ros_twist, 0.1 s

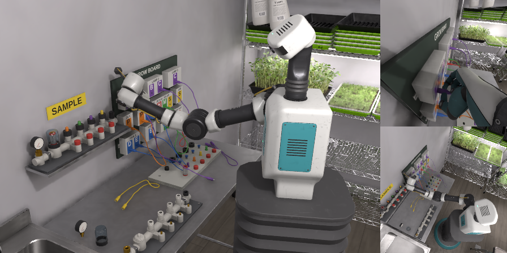R 628 -496 330, 47 -25 -85, -46 -89 0, 0, tips 15 36 106, 18 57 109, 6 45 62, -10 43 56, -22 42 51. Base. Camera 150 1141 975, 12 -91 -40, -99 -13 0

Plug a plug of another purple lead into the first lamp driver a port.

twist: {linear: {x: 0.000, y: 0.000, z: 0.000}, angular: {x: 0.00, y: 0.00, z: 0.00}}
gripper: {position: 0.000}
thumb: {thumb_x: -0.010, thumb_y: -0.080, thumb_z: 0.030}
index: {index_x: -0.010, index_y: 0.080, index_z: 0.030}
middle: {middle_x: 0.000, middle_y: 0.000, middle_z: 0.000}
ring: {ring_x: 0.000, ring_y: 0.000, ring_z: 0.000}
little: {little_x: 0.000, little_y: 0.000, little_z: 0.000}
cmd_vel: {linear: {x: 0.000, y: 0.000}, angular: {z: 0.00}}
